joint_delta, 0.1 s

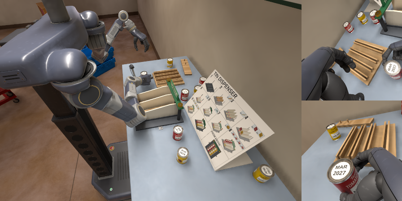R joints -35 33 -63 64 -30 -42 139, 329 349 56, -1 82 -57, 100 2 1, 47, tips 14 15 124, 23 77 126, 6 78 125, -10 40 60, -21 39 54. L joints 98 52 -49 104 81 -104 -39, 333 440 244, 0 0 -100, -87 50 0, 52, tips 15 -13 124, 24 -80 125, 6 -80 125, -10 -40 66, -21 -39 60. Torso joints 672. Base. Camera 247 -596 720, 9 71 -69, 98 -17 -5

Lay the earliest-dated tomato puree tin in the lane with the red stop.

R560503461562574491353485t503522497i499489498m500489498r500501498l500500499 L500500500500500500500501i500500500m500500500r500500500l500500500 B500500500
